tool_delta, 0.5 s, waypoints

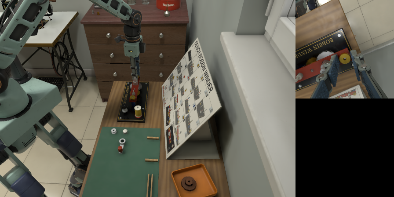R -81 636 889, 0 100 0, 23 0 97, 29. Base. Camera 1512, -3 67 74, 100 4 0

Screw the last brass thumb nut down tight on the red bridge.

R500500500501500375500 B499500500
